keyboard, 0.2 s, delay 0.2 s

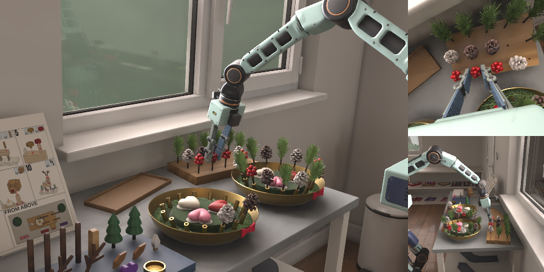R 59 513 1572, -19 96 20, 76 1 65, 28. Base. Camera 596, 2 28 96, 100 -6 0

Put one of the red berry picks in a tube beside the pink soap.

> a5 r30 s19 i1 q1 l1 x4
